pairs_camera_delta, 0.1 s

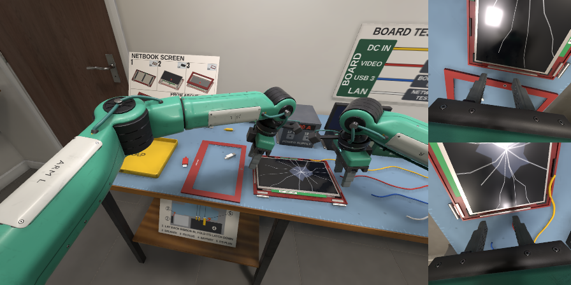R 388 101 564, 20 79 59, 13 -61 78, 47. L 127 57 621, -19 76 62, -12 61 -78, 47. Base. Head 0 38. Camera 1315, 0 -79 -61

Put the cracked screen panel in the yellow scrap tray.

R: position x=-2 y=+5 z=+4 rotation rx=-0.6 ry=+1.2 rz=-1.5 | L: position x=+3 y=+6 z=+3 rotation rx=+0.4 ry=-0.9 rz=+1.9
